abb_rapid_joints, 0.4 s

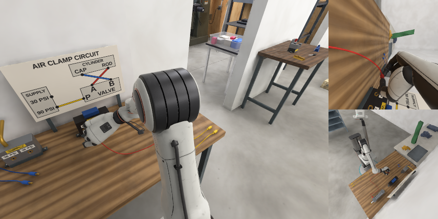R joints 13 17 116 -85 -74 10, 642 89 965, 73 29 -62, -36 93 1, 0, tips 24 50 154, 26 80 157, 9 64 90, -14 62 80, -31 60 73. Torso joints 480. Base. Camera 11 106 1558, 63 -45 -63, -58 -81 0
MoveAbsJ [13.1,17.1,116.3,-84.7,-73.6,9.9], vmax, fine, tool0;
g_MoveTo 0.4;
Set_thumb [24.2,50.1,154.5];
Set_index [25.8,79.9,156.6];
Set_middle [9.3,63.6,89.6];
Set_ring [-14.1,61.6,79.6];
Set_little [-31.0,59.7,72.5];
Set_torso [480.3];
Set_base [0.0,0.0,0.0];

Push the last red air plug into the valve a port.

MoveAbsJ [11.2,16.2,116.8,-79.2,-56.1,7.5], vmax, fine, tool0;
g_MoveTo 0.0;
Set_thumb [25.3,57.8,151.4];
Set_index [26.9,72.8,153.4];
Set_middle [9.3,63.4,89.7];
Set_ring [-14.2,61.8,79.1];
Set_little [-30.8,59.7,72.8];
Set_base [0.2,-0.1,0.0];
